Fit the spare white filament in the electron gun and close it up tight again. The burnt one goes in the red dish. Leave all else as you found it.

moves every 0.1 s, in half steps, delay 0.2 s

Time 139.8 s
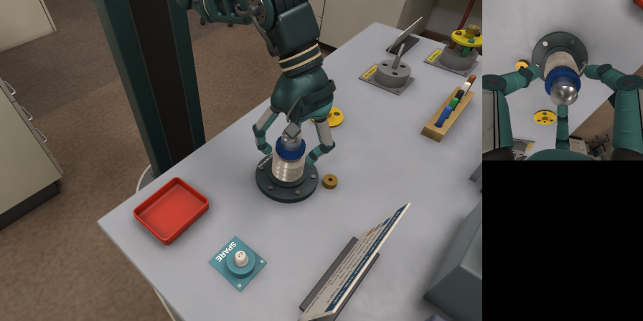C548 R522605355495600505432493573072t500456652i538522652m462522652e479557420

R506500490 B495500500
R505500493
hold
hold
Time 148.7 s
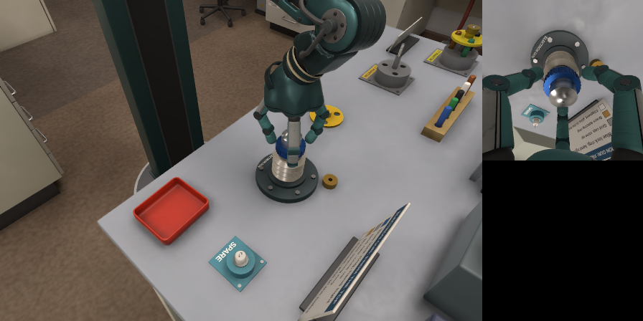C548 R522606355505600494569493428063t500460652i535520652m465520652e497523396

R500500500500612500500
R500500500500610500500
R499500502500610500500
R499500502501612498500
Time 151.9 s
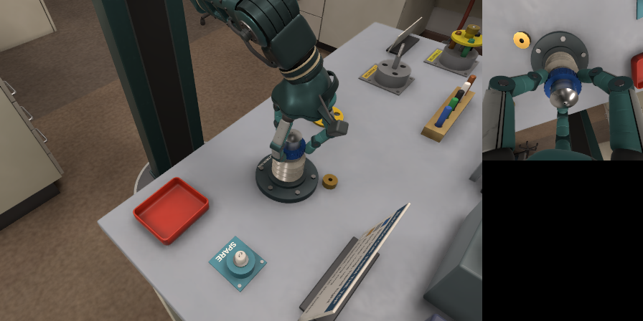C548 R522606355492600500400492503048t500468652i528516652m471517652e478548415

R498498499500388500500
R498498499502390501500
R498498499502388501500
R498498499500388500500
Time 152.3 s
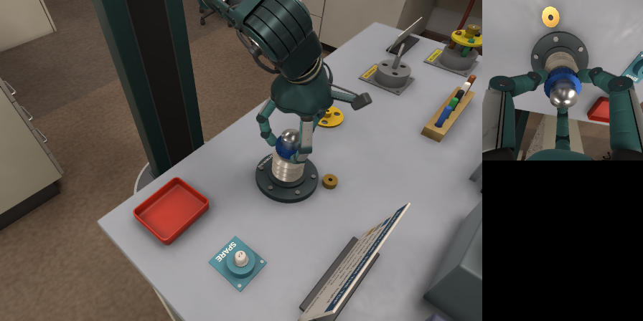C548 R522606355495600494435493425048t500468652i528516652m471517652e484538404

R499498497500388500500
R499498497500390500500
R499498497500388500500
R499498497497388501500
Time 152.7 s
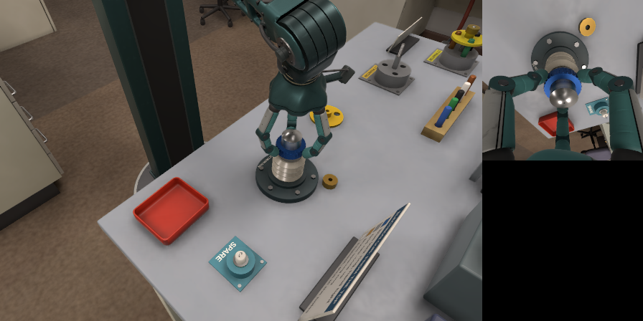C548 R522606355500600493498493400048t500468652i528516652m471517652e490530398

R499498497497388501500
R500498496500388500500
R500498496500388500500
R502498496498390499500
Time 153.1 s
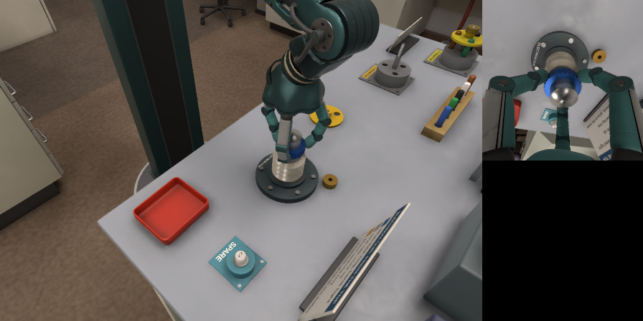C548 R522606355506600496577493436048t500468652i528516652m471516652e497525398

R502498496498390499500
R502498496498388499500
R502500496498388499500
R502498496498388499500
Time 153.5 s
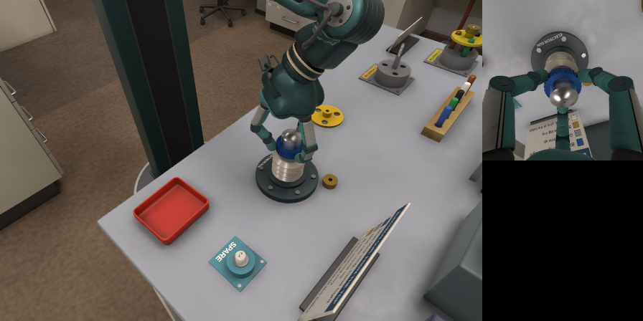C548 R522606355507600501599493509048t500468652i528516652m472516652e495535407

R503498497498388499500
R503500499498388499500
R503500499500388500500i481488492m519488492
R503500499500388500500
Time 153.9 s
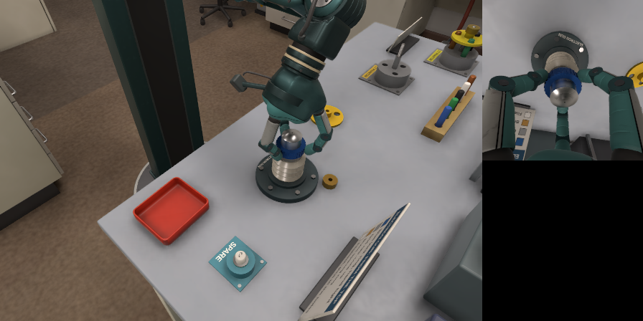C548 R522606355504600506563493578048t500468652i528516652m472516652e489545417

R503500499501388498500
R502500501501392498500
R503500499498412499500
R501500498498436499500i481488492m519488492
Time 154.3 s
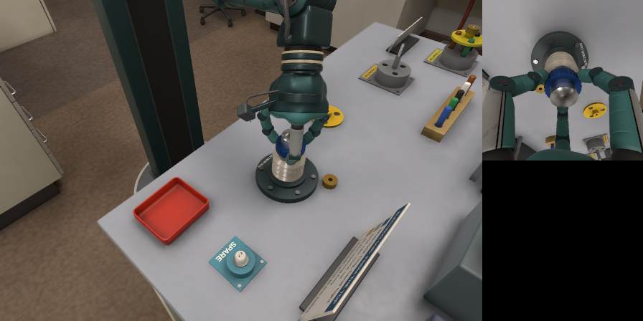C548 R522606355500600508498492600048t500468652i528516652m471516652e484549421

R500498500500464500500i481488492m519488492
Ri481488492m519487492
Ri481488492m519487492
Ri481488492m519487492
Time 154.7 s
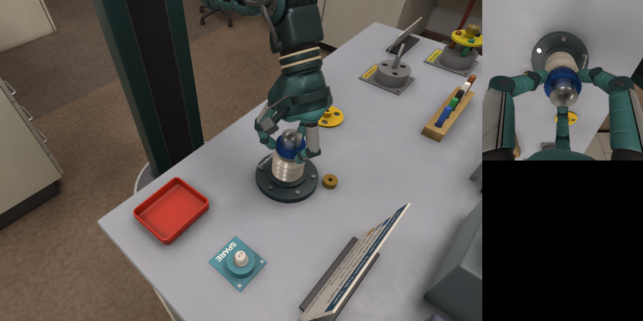C548 R522606355497600506460493591048t500468652i528516652m471516652e480551422

Rt500512496i486491494m515490494
Rt500504499i495497499m505497499
Rt500499500i501500500m499500500
R500498500t500499500i501501500
R500498500500504500500t500498500i501501500m499501500
R500498500500524500500t500498500i502501500m498501500
R500500500500548500500t500495500i504502500m496502500
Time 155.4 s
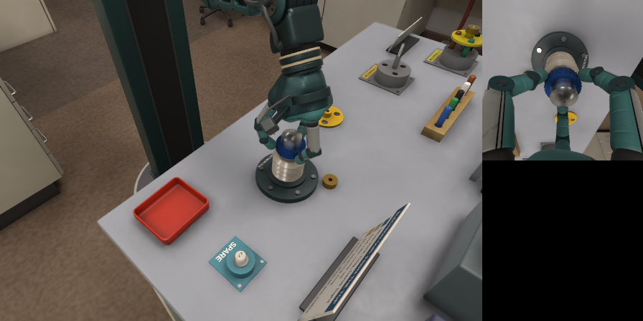C548 R522606355497600506460493592052t500466652i530517652m470518652e480551422

R500500500500576500500t500495500i505503500m496503500
R499502502500598500500i503502500m498501500
R499500502500608500500
R500500500500612500500
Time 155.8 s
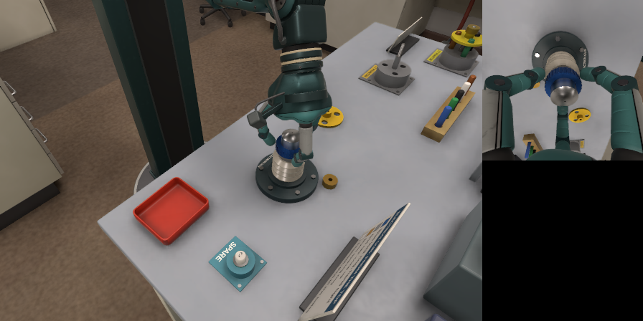C548 R522605355500600507499493600061t500461653i534519652m466520652e483550421

R501500498500612500500
R500500500500612500500
R500500500500610500500
R500500500500612500500
